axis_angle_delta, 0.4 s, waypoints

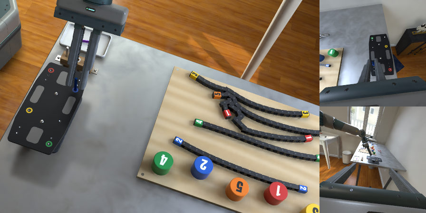R 596 -64 243, 65 70 -30, 75 -65 12, 128. L 903 299 82, 49 -29 -82, -51 -86 0, 15. Camera 1411 152 839, -45 32 -83, 31 93 19

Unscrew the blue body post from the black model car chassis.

right position: 0.0 0.0 0.0; rotation: 0.54 -0.83 0.15 0.1
left position: 0.0 -0.1 0.0; rotation: -0.01 0.02 -1.00 8.6; gripper: 0.1
